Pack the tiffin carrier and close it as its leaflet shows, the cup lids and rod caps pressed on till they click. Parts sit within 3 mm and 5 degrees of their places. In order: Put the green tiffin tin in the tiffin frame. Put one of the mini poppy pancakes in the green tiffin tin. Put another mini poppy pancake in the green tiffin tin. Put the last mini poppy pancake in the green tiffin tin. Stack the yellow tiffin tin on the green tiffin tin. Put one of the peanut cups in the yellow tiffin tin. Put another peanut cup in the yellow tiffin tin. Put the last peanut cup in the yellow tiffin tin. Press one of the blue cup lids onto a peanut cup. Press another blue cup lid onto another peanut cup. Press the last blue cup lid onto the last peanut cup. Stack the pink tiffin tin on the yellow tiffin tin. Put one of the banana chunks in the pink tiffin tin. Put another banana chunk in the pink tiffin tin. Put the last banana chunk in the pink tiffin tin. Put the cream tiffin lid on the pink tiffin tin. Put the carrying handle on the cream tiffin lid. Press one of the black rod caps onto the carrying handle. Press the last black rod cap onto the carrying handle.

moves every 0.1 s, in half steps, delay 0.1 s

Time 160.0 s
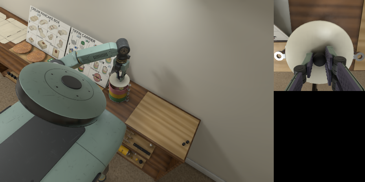C552 R502705432500600500585500448022e421671405

hold
R500502500
R500508500
R500510500
R500510500
R500510500
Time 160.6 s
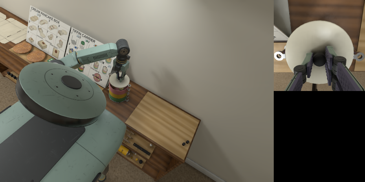C552 R502706432500600500585500448022e421672405

R500510502
hold
hold
hold
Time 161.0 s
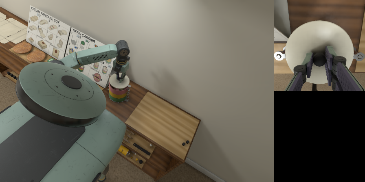C552 R502708433500600500585500448022e420673405

R500514498
R500530498
R500534500
R500524500
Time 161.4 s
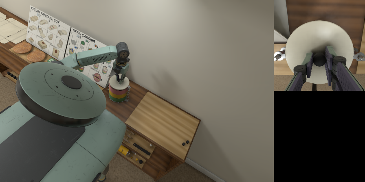C552 R502712432500600500585500448022e420674405

R500512500
R500506500502500500514
R500502500
hold
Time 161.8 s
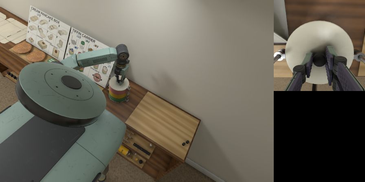C552 R502714432500600501585500448026e419676405

hold
hold
hold
R498470502
R492442503500504500500
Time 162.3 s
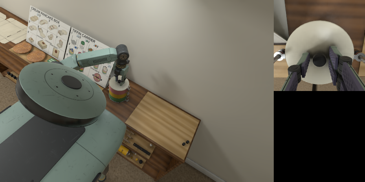C552 R502714432500600501585500448036e419676405

R471434509500516500503e494476483
R446444518500528500500e477476467
R431472525500534500500e464488458
R425498526500538500500e460496456
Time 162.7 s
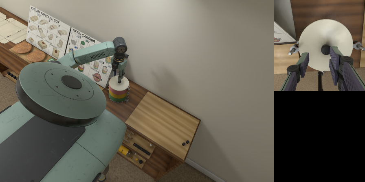C552 R497703434501600501580500439039e417671402

R425514526500540502500e460506458
R425514526500538502500e464502458
R423514528500538502500e466512464
R425514526500538500500e469512467
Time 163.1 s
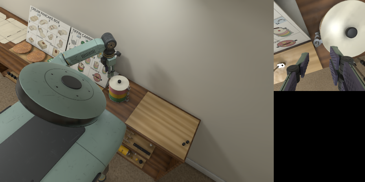C552 R481704440500600500560500420039e409672393

R425516526500538500500e471508465
R425514526500538500500e476498461
R423514526500540502500e480496464
R425514526502540502500e481510474
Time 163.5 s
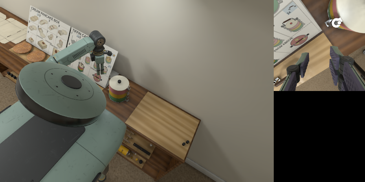C552 R465706445501600500536499407039e403673385

R425514526502538500500e482514478
R427516527500538500500e486502476
R425514526500538502500e490502481
R425514526502540502500e489512487
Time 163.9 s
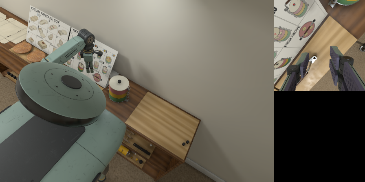C552 R449710451501600500509500400039e400675380

R425516526502538500500e490506483
R425516526500538500500e493498485
R425512526500538502500e495504491
R425514526502538502500
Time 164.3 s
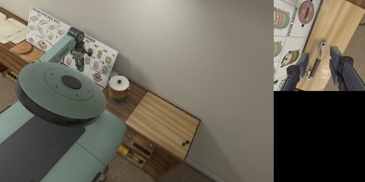C552 R434713456501600500481500402039e398676377

R429514525500538502500e496512500
R437514522500534500500e502492498
R452508517502526500500e502488496
R467506511502516502500
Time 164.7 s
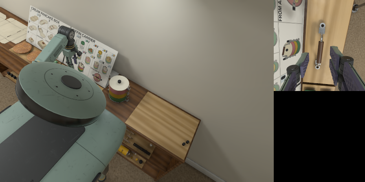C552 R419716461501600499456500410039e397677377

R483502506500508502500
hold
hold
hold
